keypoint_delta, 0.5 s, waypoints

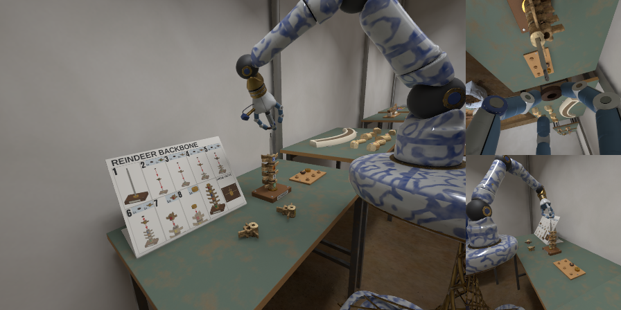R 149 111 821, 38 83 41, -6 -42 91, 36, tips 0 -11 145, 27 17 148, -31 18 146. Base. Camera 1168, -2 26 97, 100 8 0

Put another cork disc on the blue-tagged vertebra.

R503551497492497517495507490t500503499i496496498m500500500 B500500500
